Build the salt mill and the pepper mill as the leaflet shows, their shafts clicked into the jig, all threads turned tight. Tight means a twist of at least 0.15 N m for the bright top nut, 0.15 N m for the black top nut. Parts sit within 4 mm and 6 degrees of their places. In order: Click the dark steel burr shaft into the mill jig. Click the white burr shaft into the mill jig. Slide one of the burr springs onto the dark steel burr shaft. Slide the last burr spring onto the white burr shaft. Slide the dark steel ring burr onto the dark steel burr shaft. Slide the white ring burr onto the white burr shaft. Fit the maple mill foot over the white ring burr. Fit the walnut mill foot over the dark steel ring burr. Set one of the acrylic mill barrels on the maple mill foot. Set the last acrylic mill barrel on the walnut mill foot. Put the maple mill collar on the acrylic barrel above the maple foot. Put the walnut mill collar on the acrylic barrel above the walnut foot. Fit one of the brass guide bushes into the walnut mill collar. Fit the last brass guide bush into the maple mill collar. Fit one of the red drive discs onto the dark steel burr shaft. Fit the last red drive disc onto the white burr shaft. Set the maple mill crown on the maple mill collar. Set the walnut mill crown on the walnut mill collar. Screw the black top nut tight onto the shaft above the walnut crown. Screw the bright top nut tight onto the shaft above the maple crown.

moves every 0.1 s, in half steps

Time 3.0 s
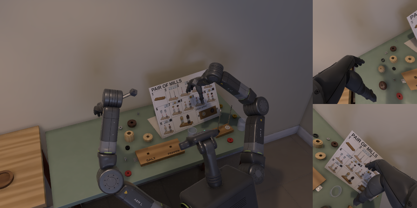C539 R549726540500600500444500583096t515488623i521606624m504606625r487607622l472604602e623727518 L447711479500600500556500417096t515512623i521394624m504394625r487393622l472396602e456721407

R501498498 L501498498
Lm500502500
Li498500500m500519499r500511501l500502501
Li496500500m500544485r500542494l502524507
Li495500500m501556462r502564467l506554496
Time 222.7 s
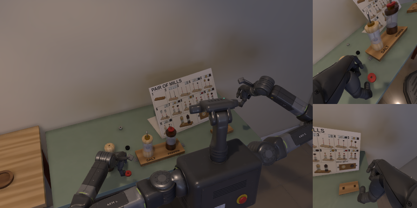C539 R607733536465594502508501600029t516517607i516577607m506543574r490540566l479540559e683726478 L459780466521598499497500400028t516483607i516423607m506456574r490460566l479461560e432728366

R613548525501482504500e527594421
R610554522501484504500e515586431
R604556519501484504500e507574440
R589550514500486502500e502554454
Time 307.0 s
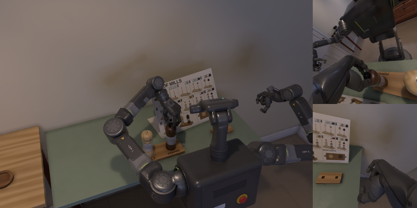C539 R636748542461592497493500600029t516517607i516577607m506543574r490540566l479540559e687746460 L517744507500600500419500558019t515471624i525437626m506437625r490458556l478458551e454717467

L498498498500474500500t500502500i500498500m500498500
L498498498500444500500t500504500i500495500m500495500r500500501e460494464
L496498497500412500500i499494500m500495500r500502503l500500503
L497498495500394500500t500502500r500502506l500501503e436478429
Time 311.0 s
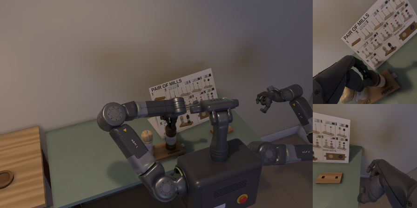C539 R637748542461592497493500600029t516517607i516577607m506543574r490540566l479540559e687746460 L517744507500600499525499403015t516469624i524440625m506439625r490460560l479460554e456679446

L496498497500616498500i497517493l500500498
L496498499502612500500m500515493r500499497l500500498
L496498499500608500500
L496498499500606498500
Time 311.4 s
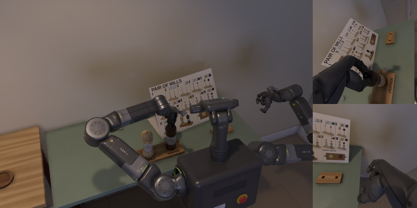C539 R636748542461592497493500600029t516517607i516577607m506543574r490540566l479540559e687746460 L517744507499600499454499411015t516469624i523440625m507439625r490459557l479460552e441693440

L496498499500604498500t501470487r499499499l500499499
L496498499500604498500
L496498499500606498500
L496498501498610498500r500498499l500499499
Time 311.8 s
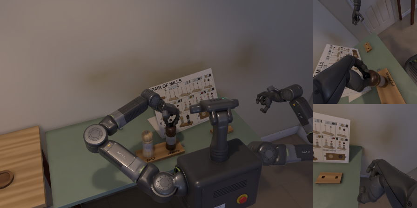C539 R637748542461592497493500600029t516517607i516577607m506543574r490540566l479540559e687746460 L517744507499600500408500460015t516469624i523440625m507438625r490458556l478459551e438707445

L496498501498618500500e539550574
L498498502498620500500
L498498500498618500500e568520582
L498498500498606498500
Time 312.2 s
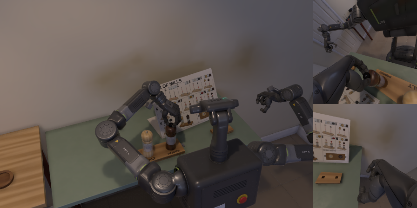C539 R636748542461592497493500600029t516517607i516577607m506543574r490540566l479540559e687746460 L517744507500600500406500534015t516469624i523440625m507438625r490457556l478458551e447715459

L498498500500584500500
L498498500500550500500
hold
hold
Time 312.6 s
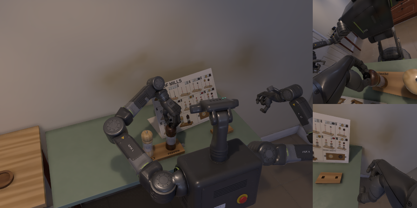C539 R636748542461592497493500600029t516517607i516577607m506543574r490540566l479540559e687746460 L516744507500600500420500560015t516469624i523440625m507438625r490457556l478458551e454716466

hold
L498498500498496500500t500480493i499511496m499510495
L498498500498494500500t500495499i500503499m500503499
L498498500500494500500t500501500i500499500m500499500
Lt500502500i499499500m500499500
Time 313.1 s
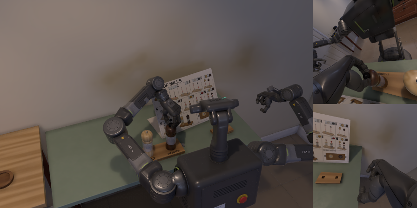C539 R636748542461592497493500600029t516517607i516577607m506543574r490540566l479540559e687746460 L516744507500600500419500558018t516470624i524439626m507437625r490457556l478458551e454716466

Lt500502500i499498500m500499500
L498498500500494500500t500502500i499498500m500498500
L498498500500470500500t500505500i500494500m500495500r500501502l500501501e481490482
L498498498500440500500t499504500i500493499m499495499r500504504l501502505
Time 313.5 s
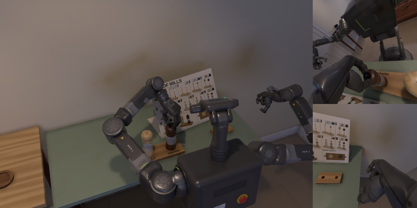C539 R637748542461592497493500600029t516517607i516577607m506543574r490540566l479540559e687746460 L517744507500600500415500553024t516473624i523435626m507434626r490457556l478458551e453716465

L499498496500410500500t499502500r500501505l500501504
L499496496500392500500i500498500m499499500r500501503l501502504e436482427
L498496498500382500500i500501500r500500506l500501504
L498496498500382498500l501501504e455450423
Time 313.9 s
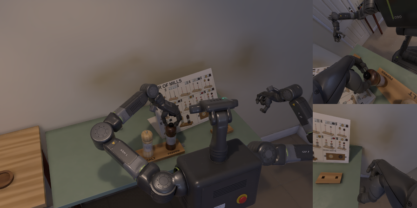C539 R636748542461592497493500600029t516517607i516577607m506543574r490540566l479540559e687747460 L516744507499600500400499491030t515475624i523430625m506431625r490459561l478461556e442712453

L500498498502386498500i500501500l500500503
L501498496502392498500r500500502e487422437
L501498496500396498500l500500501
L498496498500398498500
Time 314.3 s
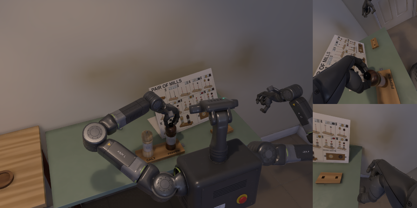C539 R636748542461592497493500600029t516517607i516577607m506543574r490540566l479540559e687746460 L516744507500600500431500427029t515475624i523431625m506431625r490460566l478461559e439699441

L498498498500398500500
L498498500500396500500e554416504
L500498500500392500500
L500498500500386500500
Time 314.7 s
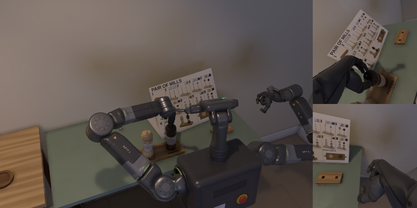C539 R636748542461592497493500600029t516517607i516577607m506543574r490540566l479540559e687746460 L516744507500600500491500400029t515475624i523431625m506431625r490460566l478461559e447684441

L500498500500382500500e604428543
L498498500500378500500
L498498500500378500500e617450548
L498498498500378500500
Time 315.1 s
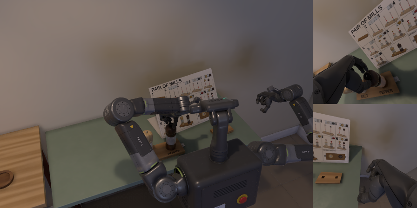C539 R637748542461592497493500600029t516517607i516577607m506543574r490540566l479540559e687747460 L516744507500600500563500423029t515475624i523431625m506431625r490460566l478461559e466672449

L498498498500382500500
L498498498500396500500e586494542
L500498498498414500500
L500498498498448500500
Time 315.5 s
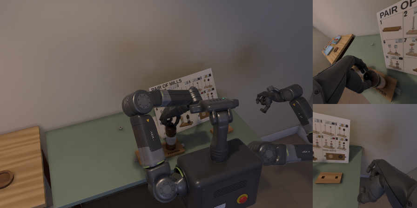C539 R637748542461592497493500600029t516517607i516577607m506543574r490540566l479540559e687746460 L516743507500600500598500481029t515475624i523431625m506431625r490460566l478461559e483670456

L498500498498478500500
hold
hold
Lt500501500
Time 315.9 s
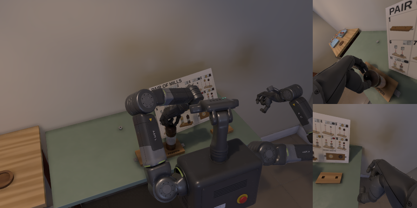C539 R636748542461592497493500600029t516517607i516577607m506543574r490540566l479540559e687746460 L516744507500600500600500491029t515475624i523431625m506431625r490460566l478461559e484671457

L500500500500504500500t500496500i500504500m500505500
L500500500500506500500
L500498498500506500500i500504500m500505500
L498498498t500497500i500504500m500505500
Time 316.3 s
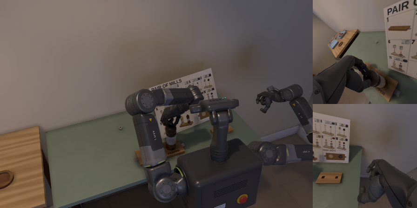C539 R637748542461592497493500600029t516517607i516577607m506543574r490540566l479540559e687746460 L517744507500600499599500488022t515472624i523435625m506436625r490460566l478461559e484671457

Lt500496500i500504500m500505500
L498498500502504500500t500501500i500505500m500505500
L498498500500528500500t500499500i500501500m500501500
L498500500500558498500t501486496i499505498m500506497r500500499l501500499
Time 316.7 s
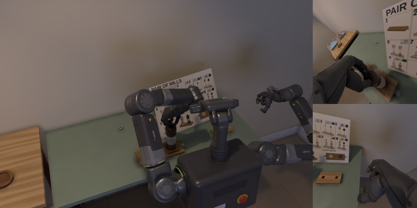C539 R636748542461592497493500600029t516517607i516577607m506543574r490540566l479540559e687746460 L516743507499600500599500483019t515473624i524438626m506439626r490460566l478461559e483670457

L498500498500586498500t503473491i498511496m500511494r500500497l501500497e441498467
L498500498500600498500t504467486i498515494m499515492
L498498498500610500500r500500497
L498498500500612500500t501475491i498512496m499513494r500500497l501500497e400532457
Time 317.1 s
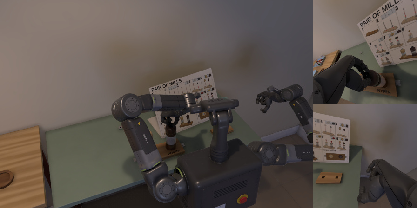C539 R637748542461592497493500600029t516517607i516577607m506543574r490540566l479540559e687746460 L517744507500600499570499429014t517468624i524439625m505439625r490460563l479461557e469672450

L498498500500612500500t500479493i498511497m501512495
L498498500500610498500t500476491i497512496m501513494r500500497
L498498500500610498500t500472489i497514495m500515493r500500497l500500498e407568463
L498500500500610498500t499478492i498511496m500512494l500500498
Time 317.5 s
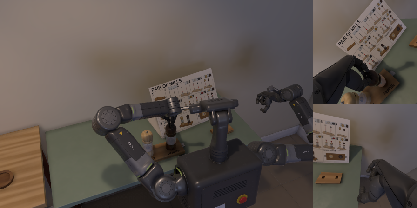C539 R636748542461592497493500600029t516517607i516577607m506543574r490540566l479540559e687747460 L516744507500600499505499400015t517469624i524439625m506439625r490460560l479461554e450682442

L500500498500608500500i498511496m500512495r500499497l500499498
L498500500500604498500t500474489i497513495m500514493e447590500
L498498500500596498500t499478492i497510496m500512494l500499499
L498498500500586498500r499499499l500499499
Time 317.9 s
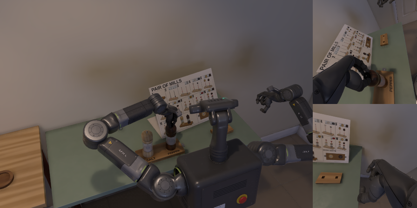C539 R636748542461592497493500600029t516517607i516577607m506543574r490540566l479540559e687747460 L517744507500600499441499419015t516469624i524439625m505440625r490459557l479460552e439698441

L498498500502558500500i498511496m501512495
L498498498502530500500r499499499l500499499
L498498498t499475490i498513496m500513494r500499499
Lt499472488i498514495m500515493r500498499l500499500
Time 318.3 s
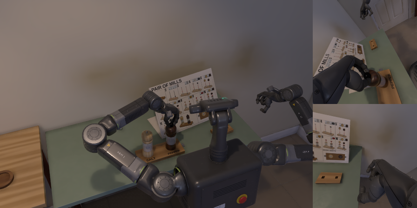C539 R637748542461592497493500600029t516517607i516577607m506543574r490540566l479540559e687747460 L517744507500600500422500437015t517469624i524439625m506439625r490458556l478459551e438703443

Lt500469487i497516494m500516492
L498498498498508500500
L498498498498532500500
L498500498498554500500
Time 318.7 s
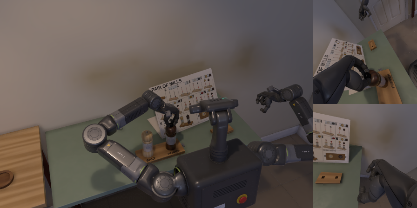C539 R637748542461592497493500600029t516517607i516577607m506543574r490540566l479540559e687747460 L516744507500600500418500442015t517469624i524439625m507439626r490457556l478458551e438705444

L498500498500566500500t499470487i497515494
L498498498500568500500t498478492i498511496m499512494
L498498498500568500500t498477491m499513494
L498498498500566500500t499473489i497513495m499514493e530518546
